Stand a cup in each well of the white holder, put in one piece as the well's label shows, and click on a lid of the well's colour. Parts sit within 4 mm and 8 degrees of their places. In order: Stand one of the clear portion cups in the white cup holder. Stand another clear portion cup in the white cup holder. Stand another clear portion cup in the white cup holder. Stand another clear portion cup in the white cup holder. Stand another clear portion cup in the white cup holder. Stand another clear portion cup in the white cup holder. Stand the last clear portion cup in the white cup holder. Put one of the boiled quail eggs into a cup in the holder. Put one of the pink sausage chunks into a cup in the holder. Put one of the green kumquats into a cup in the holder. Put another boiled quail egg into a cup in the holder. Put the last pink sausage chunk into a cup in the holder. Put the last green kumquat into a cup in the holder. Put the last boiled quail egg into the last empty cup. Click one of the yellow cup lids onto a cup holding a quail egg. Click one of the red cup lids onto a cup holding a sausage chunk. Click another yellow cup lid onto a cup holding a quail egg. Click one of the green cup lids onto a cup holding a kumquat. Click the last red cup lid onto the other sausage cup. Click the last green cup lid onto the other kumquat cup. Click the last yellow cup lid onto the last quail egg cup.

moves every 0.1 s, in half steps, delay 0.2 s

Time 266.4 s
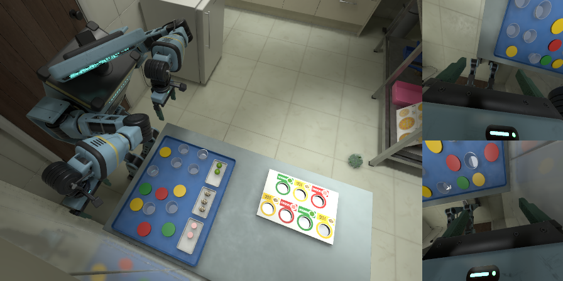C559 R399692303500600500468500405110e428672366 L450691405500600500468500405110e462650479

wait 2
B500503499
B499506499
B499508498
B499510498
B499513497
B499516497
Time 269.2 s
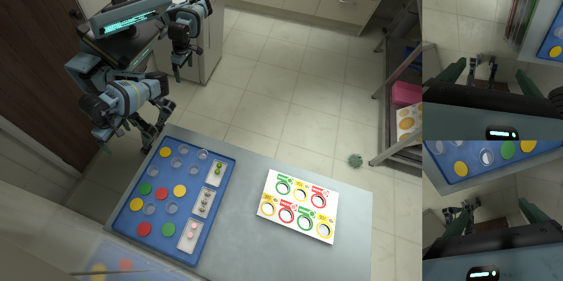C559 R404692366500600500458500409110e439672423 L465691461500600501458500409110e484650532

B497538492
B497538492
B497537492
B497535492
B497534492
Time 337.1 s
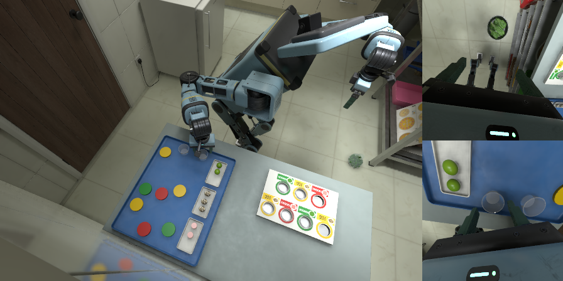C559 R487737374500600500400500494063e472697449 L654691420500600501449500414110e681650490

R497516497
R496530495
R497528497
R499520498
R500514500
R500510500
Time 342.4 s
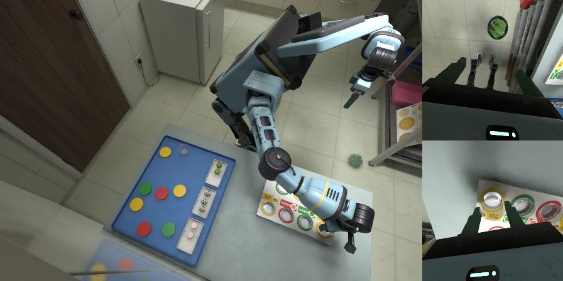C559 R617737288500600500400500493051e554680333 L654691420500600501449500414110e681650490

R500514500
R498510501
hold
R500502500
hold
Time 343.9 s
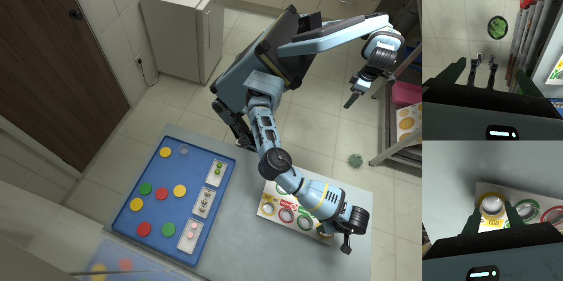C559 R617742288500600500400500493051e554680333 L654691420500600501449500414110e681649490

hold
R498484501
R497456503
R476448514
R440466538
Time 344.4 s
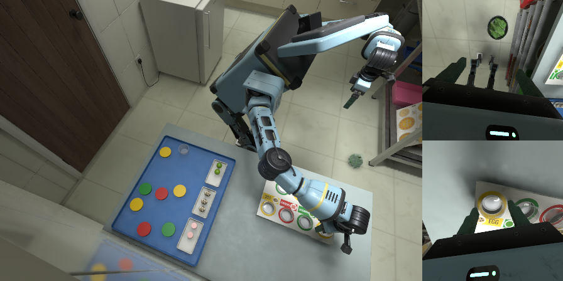C559 R616740288500600500400500493064e554680333 L654691420500600501449500414110e681649490

R414484553
R405494558
R407498559
R407500559
R407500559
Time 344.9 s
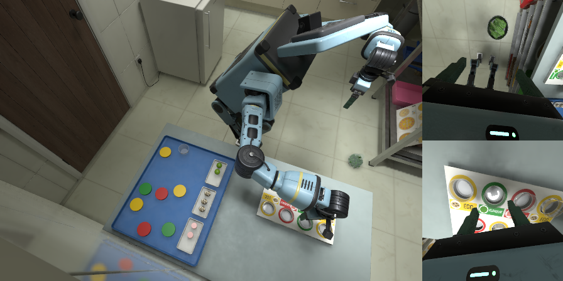C559 R597733299500600499400500493064e531678335 L654691420500600501449500414110e681650490

R405500558
R407500557
R408500558e410534557
R407500559
R404500559
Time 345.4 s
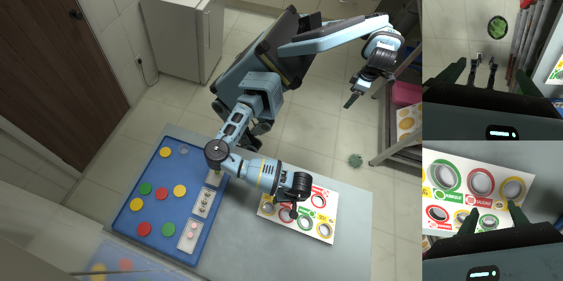C559 R572733315501600499400500493064e503687346 L654691420500600501449500414110e681650491

R407498557
R407500557e428524586
R405500558e430504595
R405498558e436506603
R405498558e447508607
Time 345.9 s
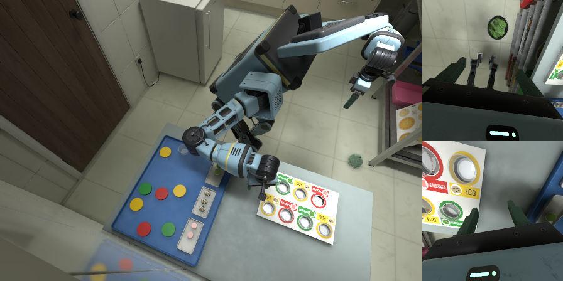C559 R546733330500600499400500493064e482696366 L654691420500600501449500414110e681650490

R407500557e452488613
R405500558e460486619
R407498557e473496619
R407498557e482506622
R408498558e494508617
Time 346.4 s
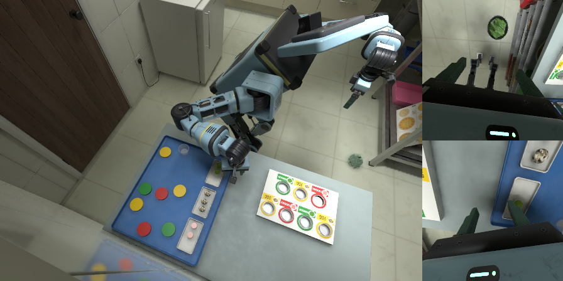C559 R520733346500600500400500493064e467695397 L654691420500600501449500414110e681650490

R408500558e505508612
R407500557
R407500557
R407502557
R407504557
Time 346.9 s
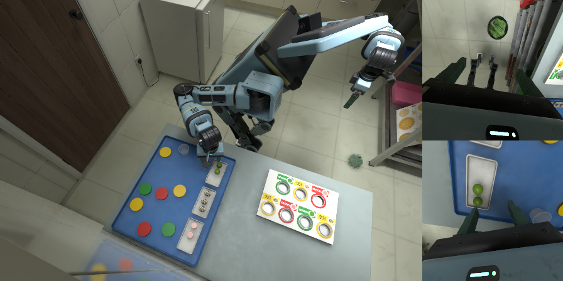C559 R494733362501600500400501493064e466697429 L654691420500600501449500414110e681650490

R407506557
R414508553e526504558
R425512547e522508544
R445514534
R469514519
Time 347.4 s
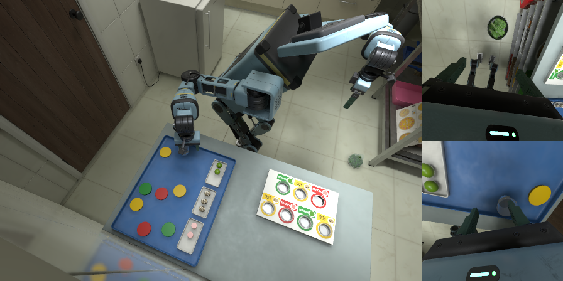C559 R469735377501600500400501493064e473697451 L654691420500600500449500414110e681649490

R486510508
R496506501
hold
hold
hold
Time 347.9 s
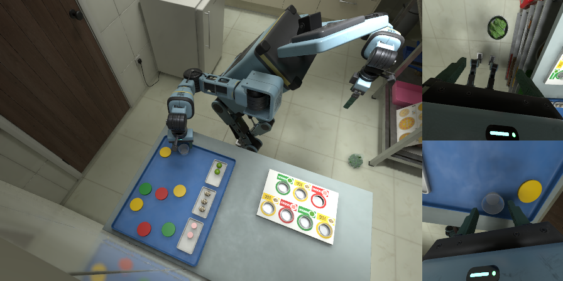C559 R463737380500600500400500493064e475699456 L654691420500600501449500414110e681650490

hold
R500514500
R498528501
R498530501
R500522500
R500514500
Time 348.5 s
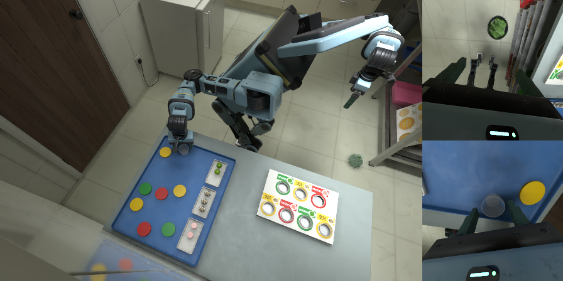C559 R463741380500600500400500493064e476700456 L654691420500600501449500414110e681650490

R500508500
hold
hold
R500500500500500500485
hold
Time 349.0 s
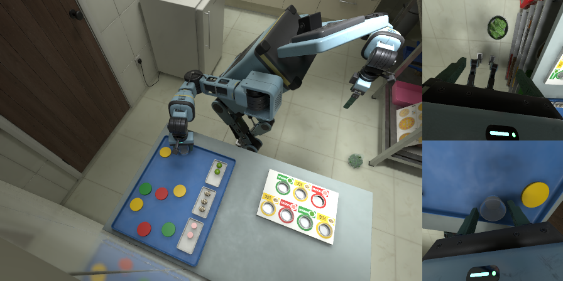C559 R463744380500600500400500493064e476702456 L654691420500600501449500414110e681650490

hold
hold
hold
hold
R509472495
R523446487
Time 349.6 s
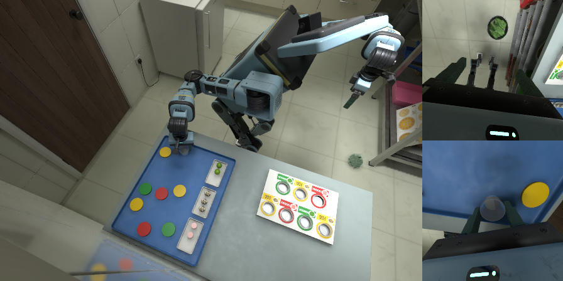C559 R463744380500600500400500493051e476702456 L654691420500600501449500414110e681650490

R550442473
R574450461e476462463
R589464454e472452453
R595476452
R598488452
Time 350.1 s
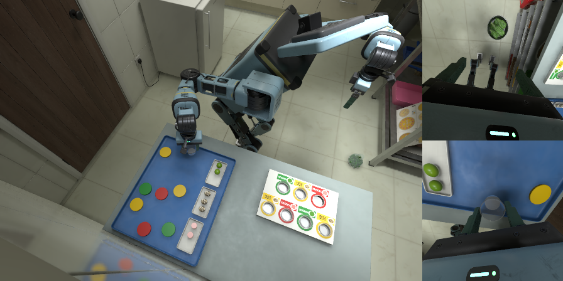C559 R476731374500600500400500493051e472695451 L654691420500600501449500414110e681650490

R599496451
R599500451
R598500452e483506393
R599500454e490512385
R599500454e502498375
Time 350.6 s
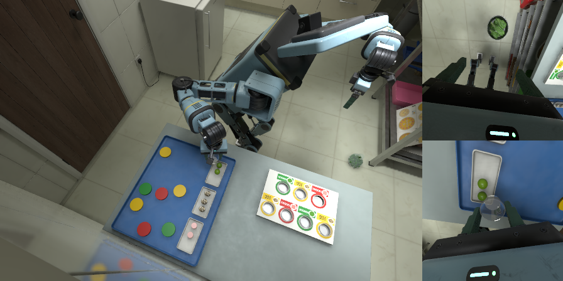C559 R503729361500600500400500493051e465688430 L654691420500600501449500414110e681650490

R600502456e511490373
R600502456
R600500456
R601500457e547496373
R601500457e555506379
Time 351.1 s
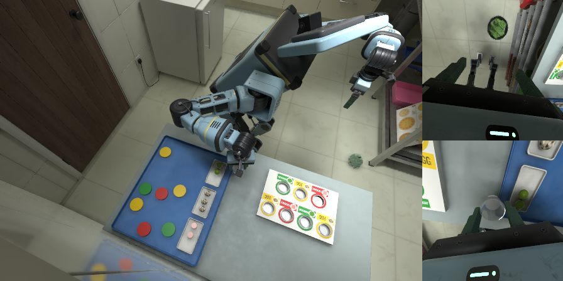C559 R531729349500600500400500493051e467687396 L654691420500600501449500414110e681649490

R600500458e567516385
R601500460
R601502460
R602502461
R602500461
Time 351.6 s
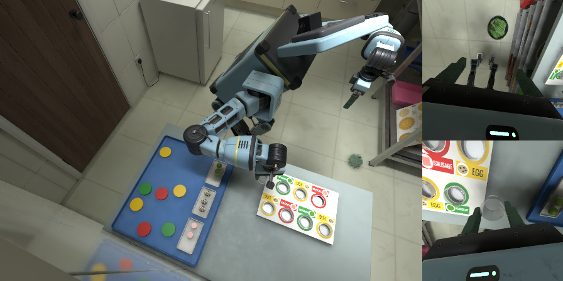C559 R559729338500600500400500493051e483688363 L654691420500600501449500414110e681650490

R602500461
R602500461
R604500463
R605500465
R603502466
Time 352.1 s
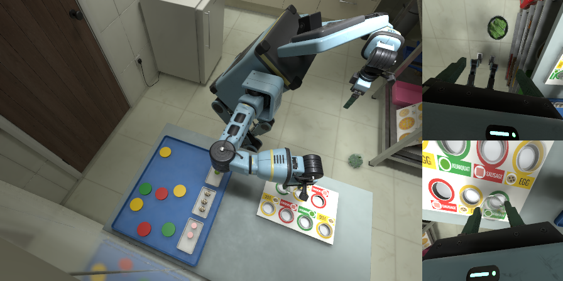C559 R587729328500600500400500493051e509683343 L654691420500600501449500414110e681650490

R601504466
R589514470
R571522476
R540524486
R515520493
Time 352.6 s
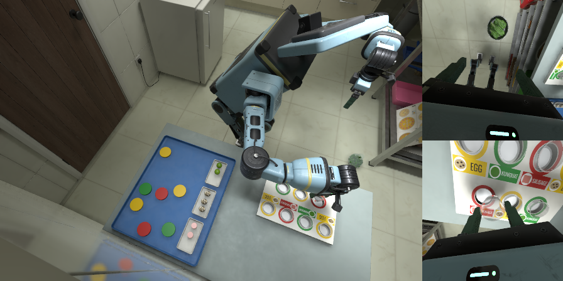C559 R614731319499600500400499493051e536679334 L654691420500600501449500414110e681650490

R500512497
hold
hold
R500500500
hold
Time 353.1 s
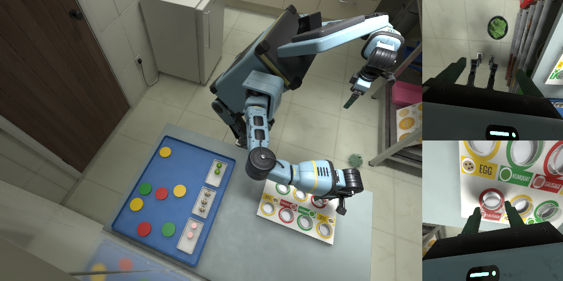C559 R618734318500600500400500493051e541679333 L654691420500600501449500414110e681650490

hold
R501516502
R504532502e504498499
R503534500e504494499
R502522499e504494499
R500514500
R500508500
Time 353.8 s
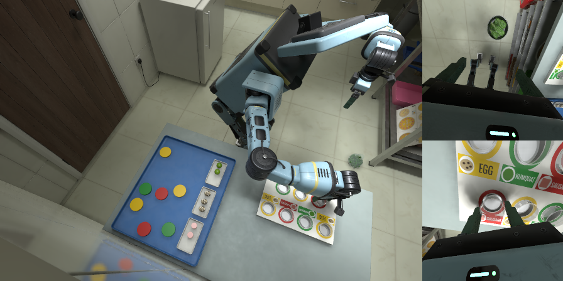C559 R618739318500600500400500493051e542679333 L654691420500600501449500414110e681649490

R498506501
hold
hold
R500500500500500500513
hold
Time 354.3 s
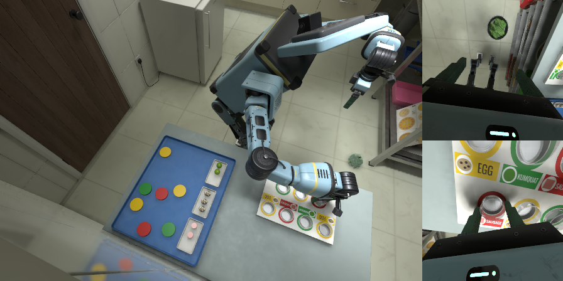C559 R618742318500600500400500493051e542679333 L654691420500600501449500414110e681650490

hold
hold
R500486500500502500500
R500458500500504500500
R474448503500506500478
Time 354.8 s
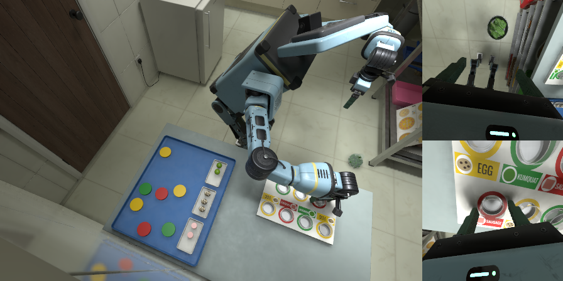C559 R618742318500600500400500493064e542679333 L654691420500600501449500414110e681650490

R433464505500508500500
R403484506500510500500
R394494505500510500500
R395498507501510502500
R397498509501512502500
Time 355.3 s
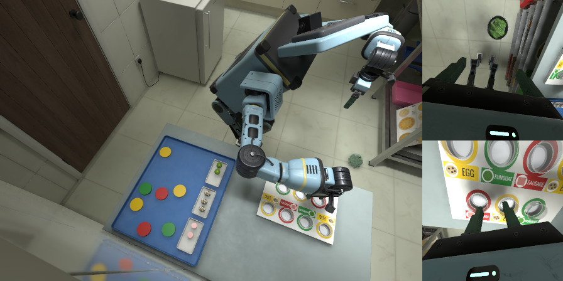C559 R605733319500600499400500500042e529678335 L654691420500600501449500414110e681650490

R394500508500512500500
R394500508500510500500
R395500507501510502500e419530552
R395500507501510502500
R395500507501510502500
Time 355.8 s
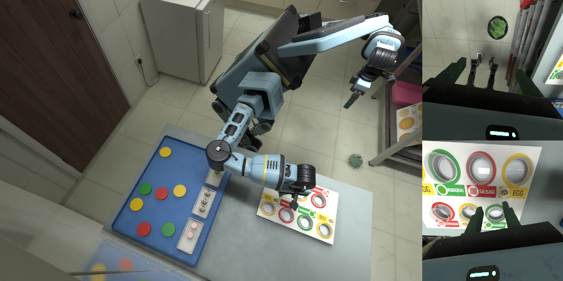C559 R576732321501600499401501510042e503687346 L654691420500600501449500414110e681650491

R395498507500510500500
R395500507501510502500
R395500507501510502500e445506569
R395500507498510501500e448490573
R394500508498510501500e453498576
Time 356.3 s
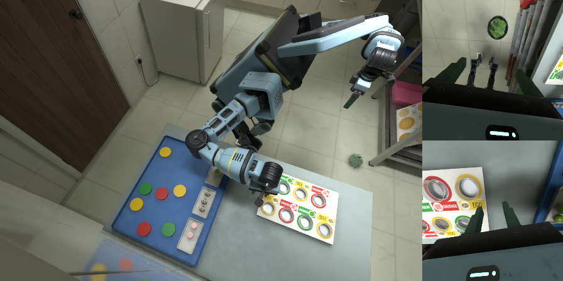C559 R547732322501600500402501520042e484696364 L654691420500600501449500414110e681650490

R395500507500510500500
R394504505501510502500
R395508507501510502500
R397510506498510501500
R405516507498510501500
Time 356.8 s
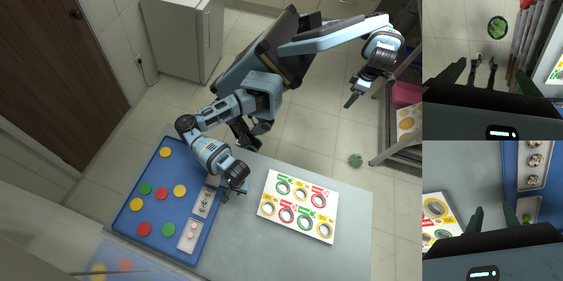C559 R518733324501600500404501529042e472697384 L654691420500600501449500414110e681649491

R420524505501508502500
R444526504501504502500
R473522501
R490514500
hold
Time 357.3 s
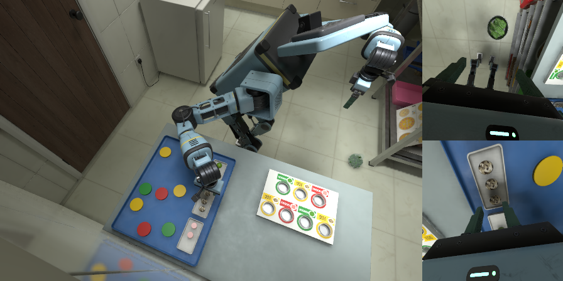C559 R496737325500600500407500536042e468699396 L654691420500600501449500414110e681649491

hold
hold
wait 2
R500516500
R499532498
R499532498
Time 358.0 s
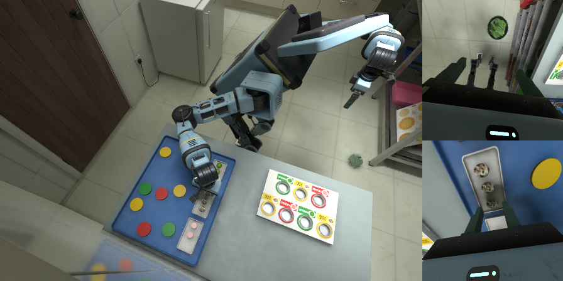C559 R494740325500600500407500536042e468700397 L654691420500600501449500414110e681649491

R500522500
R500514500
R500508500
R500504500
hold
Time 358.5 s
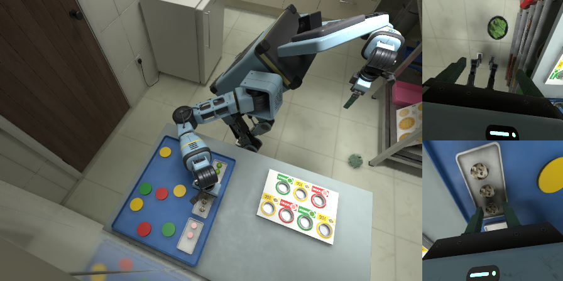C559 R493747325500600500407500536042e468702398 L654691420500600501449500414110e681649491

R500502500500502500486
hold
hold
hold
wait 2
R509474498
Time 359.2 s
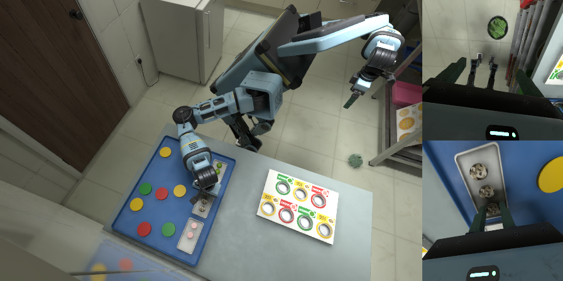C559 R493747325500600500407500537030e468702398 L654691420500600501449500414110e681649491

R521446494
R547434485e506476459
R572440475e512474442
R591456470
R600472468
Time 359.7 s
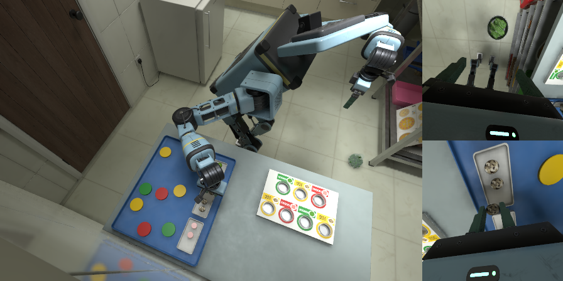C559 R501736323500600500407500537030e469699394 L654691420500600501449500414110e681649491

R602484467
R602492467
R602496467
R605500467e548480428
R605500467e553476429
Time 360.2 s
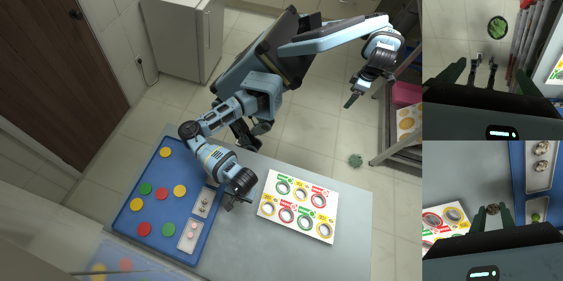C559 R528730314499600500407499537030e477695373 L654691420500600501449500414110e681649490

R605500467e560476431
R603500469e567480433
R603498466e571472435
R603502466
R605502467
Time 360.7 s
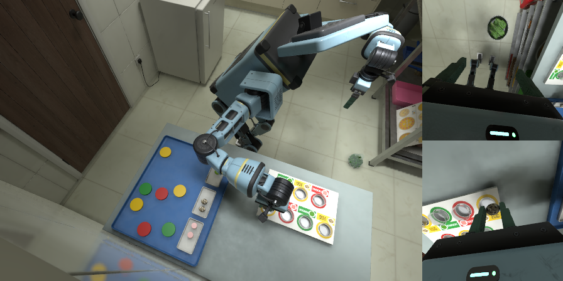C559 R557729306499600500407499537030e494688353 L654691420500600501449500414110e681649491

R605500467
R602500467
R602500467
R603502466
R605506467e605488475
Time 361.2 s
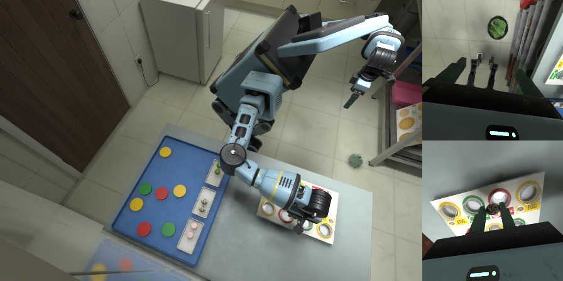C559 R586730297499600500407499537030e517681339 L654691420500600501449500414110e681650490

R600508468e606494482
R590512471e602498493
R574514474e587502500
R546516484
R522514492
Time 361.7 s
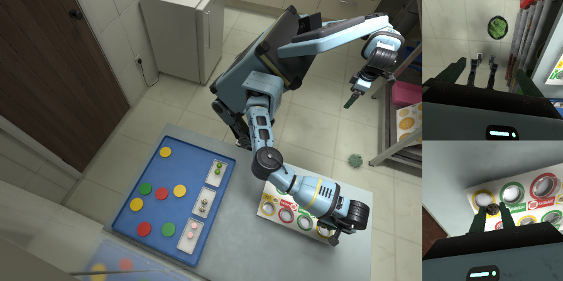C559 R611731290500600500407499537030e547678333 L654691420500600501449500414110e681650490

R506508495
hold
hold
hold
hold
R496514501
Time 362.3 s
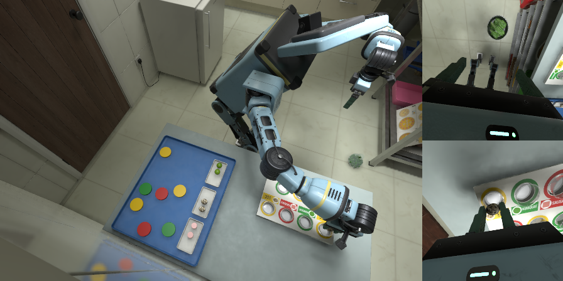C559 R618734288500600500407500537030e555679333 L654691420500600501449500414110e681650490

R493526501
R494524499
R497514500e502492499
R500506500e498494501
R501500502500500500520e498498501
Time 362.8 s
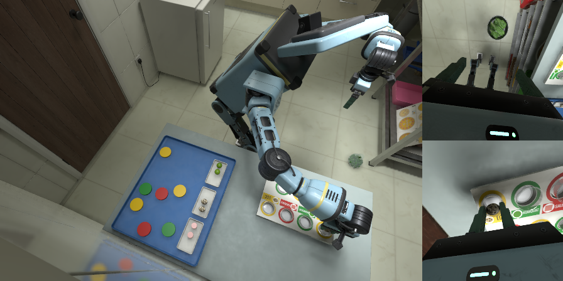C559 R617738288500600500407500537030e554680333 L654691420500600501449500414110e681650490

hold
hold
hold
hold
hold
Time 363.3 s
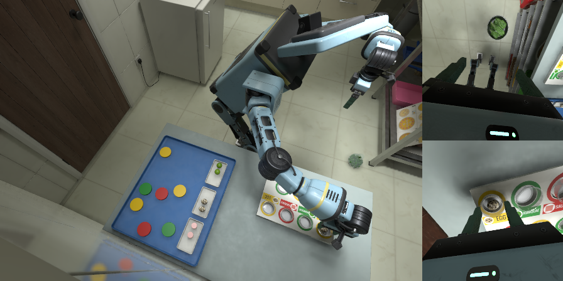C559 R617739288500600500407500537050e554679333 L654691420500600501449500414110e681650490

hold
hold
hold
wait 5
R476486499
R449472500500500500484
